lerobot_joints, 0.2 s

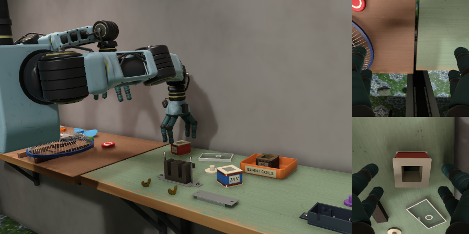R joints 93 4 -109 43 106 -80 50, 606 -73 63, 0 0 -100, 97 -22 0, 83, tips 19 -50 131, 19 49 131, -19 50 131, -19 -49 131. L joints 108 31 -90 100 -73 97 -20, 440 81 226, 0 0 -100, 0 -100 0, 112, tips 19 66 131, 19 -66 131, -19 -66 131, -19 66 131. Torso joints 639. Base. Camera -332 -894 367, 73 65 -18, 65 -75 -6
{"right_j1.pos": 92.9, "right_j2.pos": 4.4, "right_j3.pos": -108.7, "right_j4.pos": 43.0, "right_j5.pos": 105.6, "right_j6.pos": -79.5, "right_j7.pos": 49.6, "right_grip.pos": 74, "right_thumb_x.pos": 19.1, "right_thumb_y.pos": -49.7, "right_thumb_z.pos": 130.6, "right_index_x.pos": 18.6, "right_index_y.pos": 49.2, "right_index_z.pos": 130.9, "right_middle_x.pos": -18.6, "right_middle_y.pos": 49.6, "right_middle_z.pos": 131.4, "right_ring_x.pos": -18.6, "right_ring_y.pos": -49.1, "right_ring_z.pos": 131.1, "left_j1.pos": 107.9, "left_j2.pos": 31.1, "left_j3.pos": -89.6, "left_j4.pos": 99.8, "left_j5.pos": -73.3, "left_j6.pos": 96.8, "left_j7.pos": -20.2, "left_grip.pos": 100, "left_thumb_x.pos": 18.5, "left_thumb_y.pos": 66.1, "left_thumb_z.pos": 131.0, "left_index_x.pos": 18.6, "left_index_y.pos": -66.1, "left_index_z.pos": 131.1, "left_middle_x.pos": -18.6, "left_middle_y.pos": -66.1, "left_middle_z.pos": 131.0, "left_ring_x.pos": -18.6, "left_ring_y.pos": 66.1, "left_ring_z.pos": 131.0, "t1.pos": 639.1, "forward.pos": 0.0, "left.pos": 0.0, "turn_left.pos": 0.0}

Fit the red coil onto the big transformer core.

{"right_j1.pos": 91.3, "right_j2.pos": 3.0, "right_j3.pos": -108.9, "right_j4.pos": 40.3, "right_j5.pos": 105.3, "right_j6.pos": -78.9, "right_j7.pos": 49.2, "right_grip.pos": 65, "right_thumb_x.pos": 18.1, "right_thumb_y.pos": -43.7, "right_thumb_z.pos": 131.6, "right_index_x.pos": 18.6, "right_index_y.pos": 44.1, "right_index_z.pos": 130.9, "right_middle_x.pos": -18.6, "right_middle_y.pos": 45.6, "right_middle_z.pos": 131.4, "right_ring_x.pos": -18.6, "right_ring_y.pos": -44.1, "right_ring_z.pos": 131.1, "left_j1.pos": 107.9, "left_j2.pos": 31.0, "left_j3.pos": -89.6, "left_j4.pos": 99.8, "left_j5.pos": -73.3, "left_j6.pos": 96.8, "left_j7.pos": -20.2, "left_grip.pos": 100, "left_thumb_x.pos": 18.5, "left_thumb_y.pos": 66.1, "left_thumb_z.pos": 131.0, "left_index_x.pos": 18.6, "left_index_y.pos": -66.1, "left_index_z.pos": 131.1, "left_middle_x.pos": -18.6, "left_middle_y.pos": -66.1, "left_middle_z.pos": 131.0, "left_ring_x.pos": -18.6, "left_ring_y.pos": 66.1, "left_ring_z.pos": 131.0, "t1.pos": 639.0, "forward.pos": 0.0, "left.pos": 0.0, "turn_left.pos": 0.0}
